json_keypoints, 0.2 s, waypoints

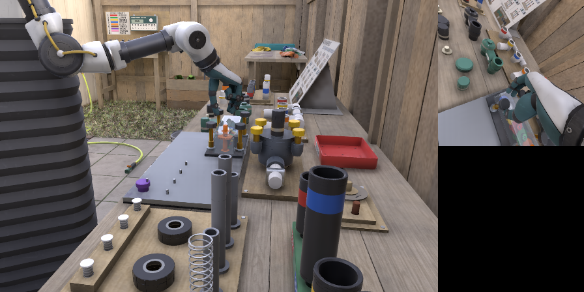R 516 -290 98, 0 0 -100, 99 14 0, 34, tips 10 19 125, 24 69 125, 7 68 125, -10 41 64, -22 40 57. Base. Camera 128 -1180 326, 36 87 -33, 92 -38 0
{"arm": {"points": [516.1, -290.4, 218.1, 488.8, -294.3, 98.2, 542.2, -286.5, 98.0], "thumb": [9.6, 19.4, 124.7], "index": [23.8, 68.8, 125.4], "middle": [6.6, 67.9, 125.0], "ring": [-9.6, 40.9, 63.9], "little": [-21.8, 39.6, 56.7]}, "base": [0.0, 0.0, 0.000]}

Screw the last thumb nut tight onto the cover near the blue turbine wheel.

{"arm": {"points": [505.3, -270.8, 217.5, 482.4, -273.5, 97.6, 527.5, -267.0, 97.5], "thumb": [15.8, 28.2, 123.6], "index": [24.2, 68.8, 125.4], "middle": [6.6, 67.4, 125.0], "ring": [-9.6, 40.9, 64.8], "little": [-21.7, 39.8, 57.9]}}
